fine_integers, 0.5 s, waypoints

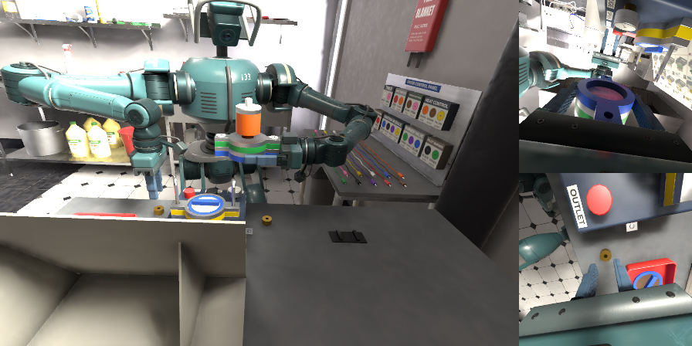R 340 -241 896, 0 0 -100, 97 -25 0, 30. L 419 -4 1024, -30 -95 -4, 95 -30 -1, 94. Base. Camera 969 -167 1253, -84 29 -45, 30 95 5
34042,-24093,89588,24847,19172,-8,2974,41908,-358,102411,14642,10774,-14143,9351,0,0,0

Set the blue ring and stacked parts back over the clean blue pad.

34021,-24093,89607,24848,19171,-3,2974,47942,-11602,101603,14590,10743,-14143,8386,-11,7,-2
